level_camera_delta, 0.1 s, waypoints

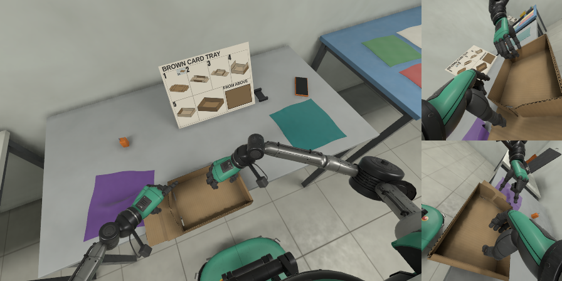R 21 711 240, 1 100 0, -96 1 -29, 47, tips 15 16 124, 21 78 126, 4 78 125, -12 78 122, -27 80 109. L -185 706 190, 22 90 37, -53 43 -73, 72, tips 15 12 123, 15 -106 124, 6 -44 74, -10 -40 66, -21 -39 59. Base. Camera 1601, -3 86 51, 100 4 0

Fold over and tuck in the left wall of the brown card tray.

R488503496501501500501t500500500i500500500m500500500r500500500l500500500 L471504462500501500501t500500500i500500500m500500500r500500500l500500499 B500500500
